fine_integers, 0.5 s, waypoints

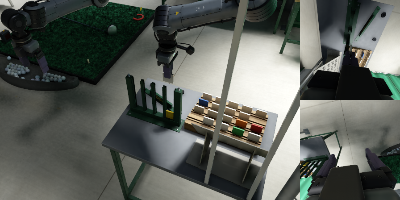R 501 -405 357, 0 0 -100, 0 -100 0, 94. L 282 97 300, 0 0 -100, -100 1 0, 5. Base. Camera 1054 428 1022, -61 -34 -72, -43 90 -6
50138,-40472,35730,31406,2,2,9400,28240,9675,30046,-22095,22253,2,487,0,0,0

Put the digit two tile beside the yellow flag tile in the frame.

50129,-40475,35719,31414,7,6,9400,29447,5587,28890,-22203,22153,-15,0,-16,1,0
